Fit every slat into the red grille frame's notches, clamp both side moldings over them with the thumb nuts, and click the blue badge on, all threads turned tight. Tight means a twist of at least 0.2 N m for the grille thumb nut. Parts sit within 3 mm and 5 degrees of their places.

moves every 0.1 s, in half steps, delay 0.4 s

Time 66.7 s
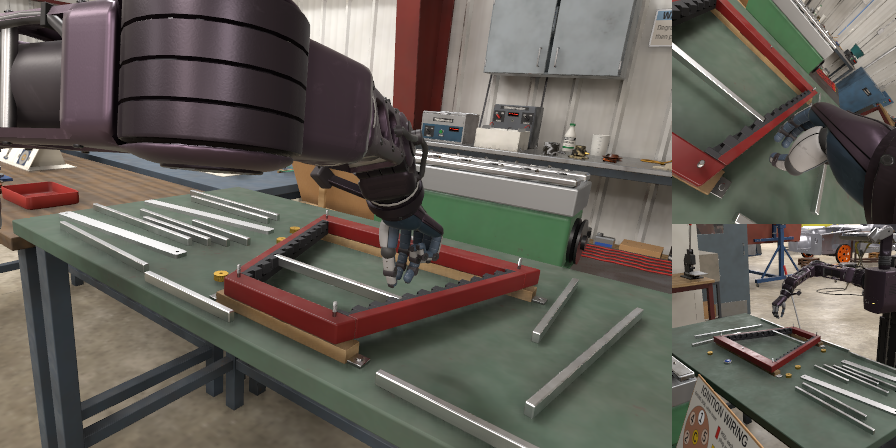C516 R525555389500600501562499579014t513526604i520553605m505553605r491534555l482533550e483500310

R547510411498502499500
R538520429498502499500
R525534449
R514548473
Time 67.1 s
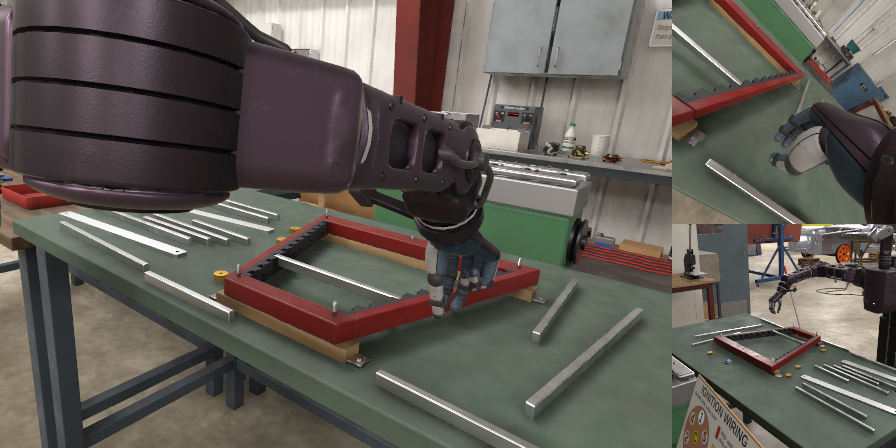C516 R536555369500600501563499578014t513526604i520553605m505553605r491534555l482533550e477502301

R506556487
R500550497
R497540500
R498522503
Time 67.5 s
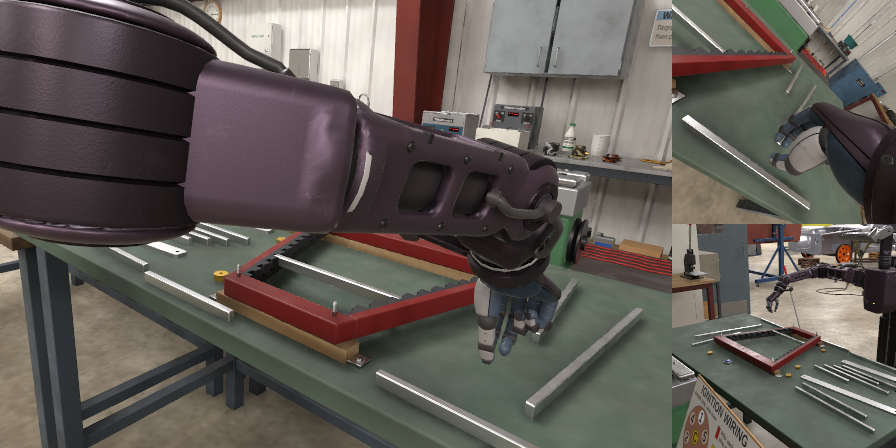C516 R544559353500600501563499577014t513526604i520553605m505553605r491534555l482533550e476504298

hold
hold
R497498500
hold
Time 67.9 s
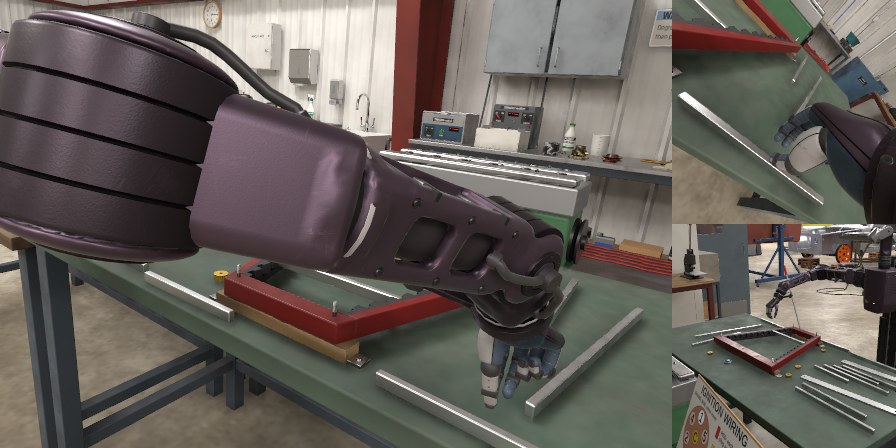C516 R545570351500600500564500577014t513526604i520553605m505553605r491534555l482533550e477506300

R497504500t500496500i500504500m500503500
R496512499
R496520499i500503500
R496526499
R496528499
R497524500
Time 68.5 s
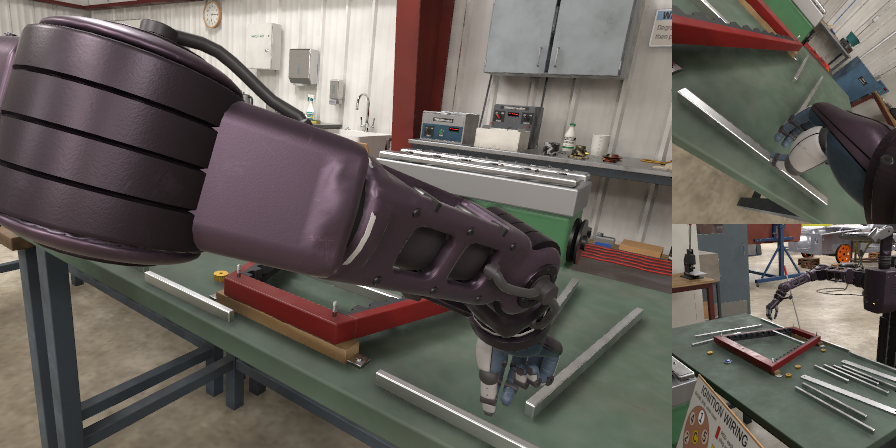C516 R545571351500600500564500577015t513526604i520554605m505554605r491534555l482533550e477507300

R498516503e505498506
R498508503
hold
hold
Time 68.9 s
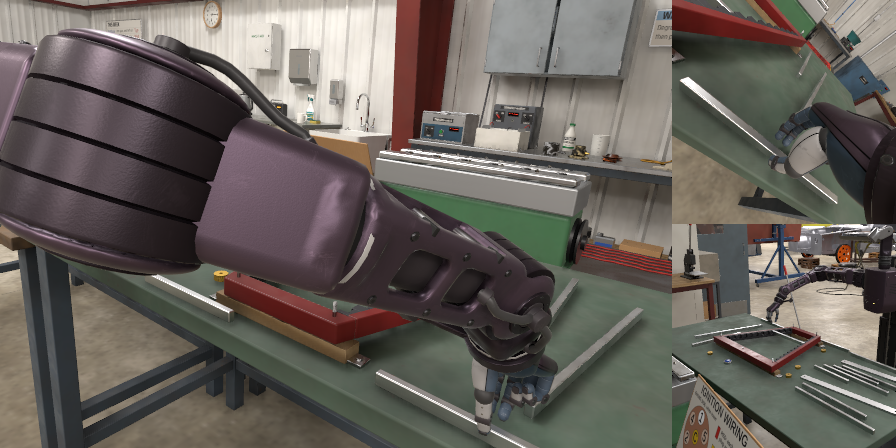C516 R544576351500600500564500577021t513522604i520557605m506556605r491534555l482533550e477508301

hold
R497498500t500504500i500495500m500496500
hold
Rm500496500
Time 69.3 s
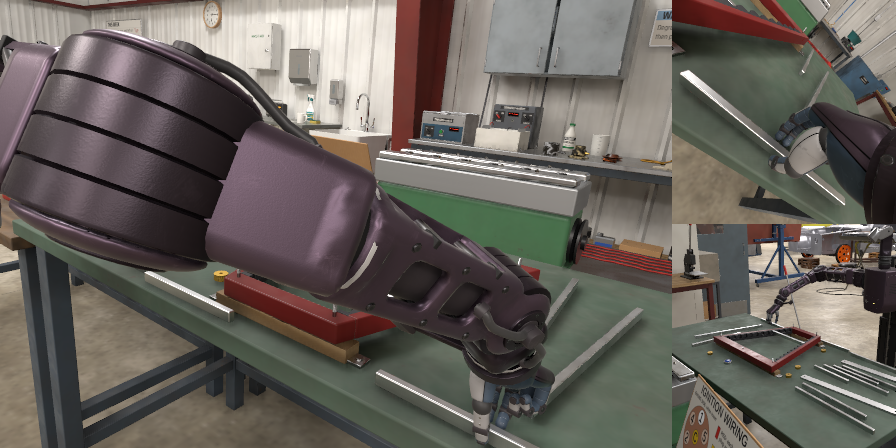C516 R544579351500600500564500577021t513522604i520557605m506556605r491534555l482533550e478508302

R497498500t500503500i500495500m500496500
Ri500495500m500496500
Rt500502500i500497500m500495500
Ri500501500m500495500
Rt500499500i499498499m499500500
